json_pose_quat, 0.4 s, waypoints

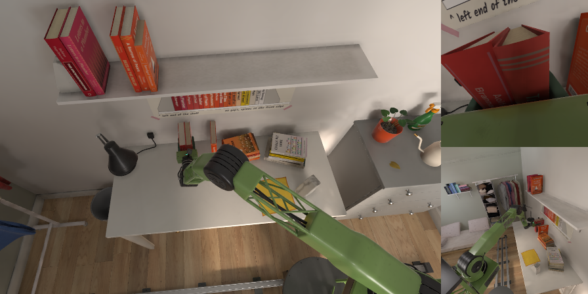R 1133 -177 936, 68 -74 0, -74 -68 0, 65. Base. Camera 549 298 2093, 29 -40 -87, -82 -57 -2
{"arm": {"position": [1.133, -0.177, 0.936], "rotation": [0.285, 0.647, -0.284, 0.647], "gripper": 0.065}, "base": [0.000, 0.000, 0.000]}

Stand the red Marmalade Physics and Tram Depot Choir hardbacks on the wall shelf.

{"arm": {"position": [1.081, -0.119, 1.050], "rotation": [0.284, 0.648, -0.284, 0.647], "gripper": 0.055}}
